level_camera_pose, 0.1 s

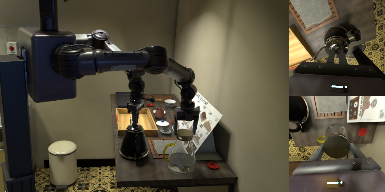R 230 583 1248, 1 100 0, 98 -1 17, 86. L -15 600 1371, 1 100 1, -34 1 -94, 13. Base. Camera 1640, 2 31 95, 100 -6 0
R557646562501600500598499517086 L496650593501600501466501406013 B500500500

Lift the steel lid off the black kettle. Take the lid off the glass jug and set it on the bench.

R558642562501600500598499517076 L496646593501600501466501406000
